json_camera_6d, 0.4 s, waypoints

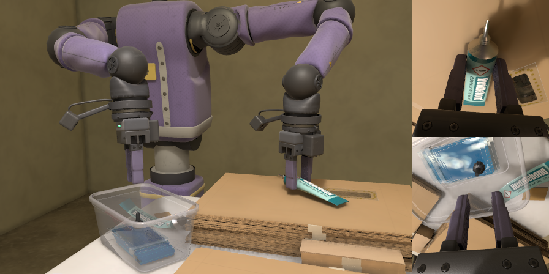R -116 63 658, 6 100 4, -40 -2 91, 23. L 169 79 730, 1 98 18, 82 -11 57, 28. Camera 284, -2 -99 -17
{"right": {"position": [-0.116, 0.063, 0.658], "rotation": [-0.913, 0.069, -0.403, -0.405, -0.015, 0.914], "gripper": 0.023}, "left": {"position": [0.169, 0.079, 0.730], "rotation": [-0.579, -0.145, 0.803, 0.816, -0.111, 0.568], "gripper": 0.028}}

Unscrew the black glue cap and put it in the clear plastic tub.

{"right": {"position": [-0.128, 0.015, 0.680], "rotation": [-0.911, 0.068, -0.408, -0.410, -0.018, 0.912], "gripper": 0.023}, "left": {"position": [0.169, 0.086, 0.732], "rotation": [-0.578, -0.149, 0.802, 0.816, -0.110, 0.568], "gripper": 0.044}}
